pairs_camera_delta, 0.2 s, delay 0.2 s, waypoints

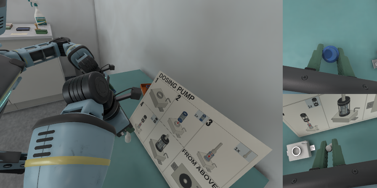R -40 110 431, 36 56 74, 49 57 -66, 11. L -161 -5 754, 46 66 59, 12 61 -78, 29. Base. Camera 515, 9 -80 -60

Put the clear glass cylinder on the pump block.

R: position x=-1 y=-1 z=-1 grip=-11 | L: position x=+13 y=-21 z=-39 rotation rx=+0.1 ry=-0.9 rz=-0.6 grip=-29 | base forward=+0 left=+0 turn_left=+0.0
